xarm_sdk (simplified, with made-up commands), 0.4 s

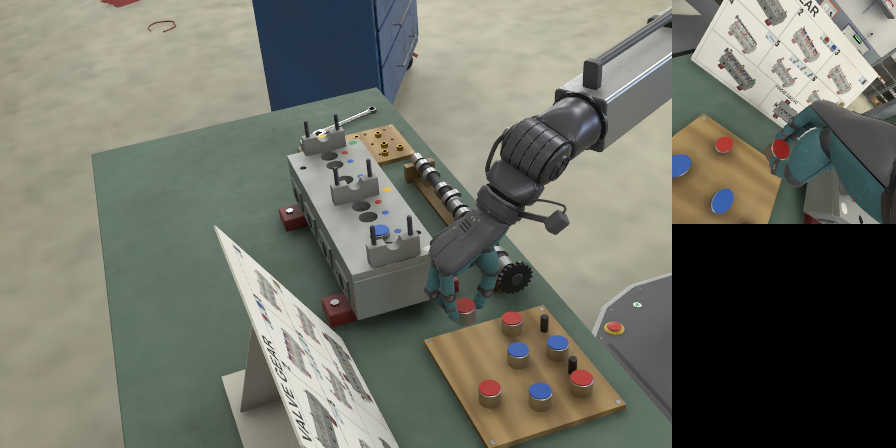R 802 356 106, 0 0 -100, 100 -1 0, 24, tips 15 28 122, 23 67 123, 7 67 123, -8 28 67, -17 31 57. Base. Camera 1156 1193 850, -19 -82 -55, -95 29 -12
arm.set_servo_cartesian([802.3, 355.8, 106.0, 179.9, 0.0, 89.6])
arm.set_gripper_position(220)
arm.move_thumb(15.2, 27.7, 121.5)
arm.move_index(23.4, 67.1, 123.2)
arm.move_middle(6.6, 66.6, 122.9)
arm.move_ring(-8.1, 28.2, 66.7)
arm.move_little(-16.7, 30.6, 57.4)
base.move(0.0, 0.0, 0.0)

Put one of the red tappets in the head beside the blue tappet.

arm.set_servo_cartesian([807.9, 330.7, 188.2, 180.0, 0.1, 89.6])
arm.set_gripper_position(84)
arm.move_thumb(16.4, 40.3, 117.7)
arm.move_index(22.5, 60.6, 121.8)
arm.move_middle(6.3, 60.1, 120.5)
arm.move_ring(-8.1, 28.4, 63.3)
arm.move_little(-16.5, 31.1, 57.1)
